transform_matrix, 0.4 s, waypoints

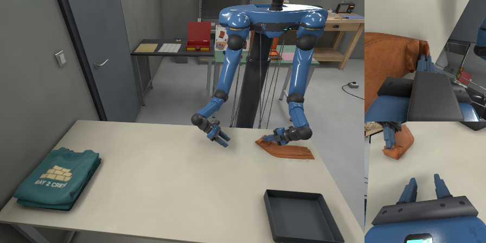R 553 -269 56, 26 81 -53, 95 -30 0, 45. L 486 -20 37, -43 -66 -62, -53 -37 76, 4. Base. Camera 1444 -433 907, -78 -9 -62, -9 100 -3
right matrix: 0.159 0.953 0.259 0.553 0.507 -0.304 0.807 -0.269 0.847 0.003 -0.531 0.056; gripper: 0.045
left matrix: 0.732 -0.532 -0.426 0.486 -0.653 -0.369 -0.661 -0.020 0.195 0.762 -0.618 0.037; gripper: 0.004
base: 0.000 0.000 0.000

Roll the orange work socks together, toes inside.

left matrix: 0.732 -0.531 -0.426 0.486 -0.653 -0.369 -0.661 -0.020 0.194 0.763 -0.617 0.036; gripper: 0.002
